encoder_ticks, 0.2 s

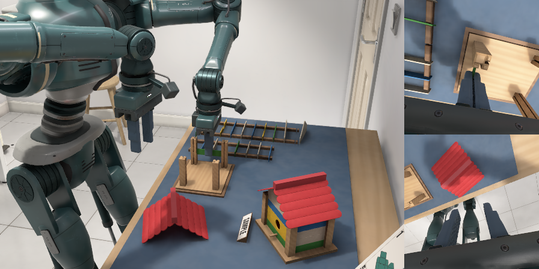R joints 127 54 -120 126 -73 79 -115, 357 -211 1080, 0 0 -100, 0 -100 0, 40. L joints 95 30 -118 113 -96 64 93, 377 105 905, 0 0 -100, 17 -99 0, 1. Torso joints 455. Base. Camera 813 -945 1513, -36 82 -44, 92 39 -1
3488,2663,685,3482,1222,2948,736,40,3127,2395,701,3334,953,2782,3102,1,455,0,0,2048

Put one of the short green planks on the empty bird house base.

3488,2663,685,3482,1222,2948,737,40,3100,2387,690,3318,924,2765,3107,0,455,0,0,2048
